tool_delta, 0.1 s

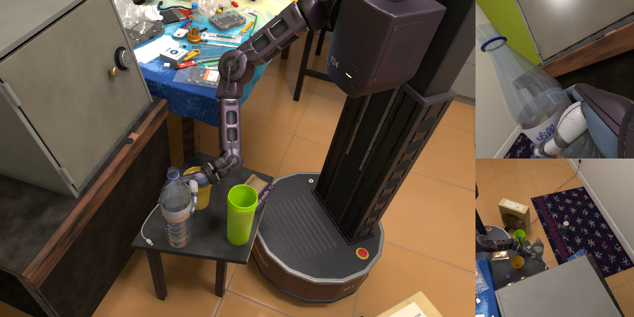R -114 853 605, -29 34 -89, -95 0 31, 77, tips 12 -7 103, 17 84 105, 3 81 105, -11 83 103, -23 80 90. Camera 1041, 5 73 68, 100 -6 0

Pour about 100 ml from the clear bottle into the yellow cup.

R506500497500500500485t500507501i500495501m500493500r500498500l500500500
